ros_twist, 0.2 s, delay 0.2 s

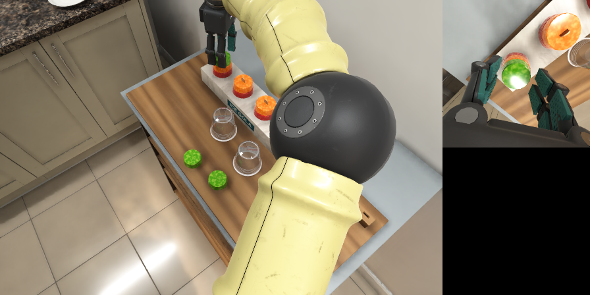R 912 64 1017, 0 -1 -100, -100 -4 0, 58. Camera 360 -203 1566, 44 23 -87, 41 -91 -3

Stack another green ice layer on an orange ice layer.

twist: {linear: {x: -0.218, y: -0.025, z: 0.003}, angular: {x: 0.00, y: 0.00, z: 0.00}}
gripper: {position: 0.062}
